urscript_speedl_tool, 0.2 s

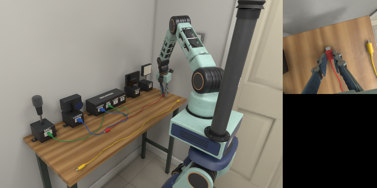R 206 592 1320, 15 97 19, 80 0 -60, 20. Base. Camera 622, 2 42 91, 100 -4 0

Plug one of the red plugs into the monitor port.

speedl(in_tool([0.027, -0.022, -0.148, 0.13, 0.00, -0.54]), a=5)
rq_move(236)
set_base([0.000, 0.000, 0.00])
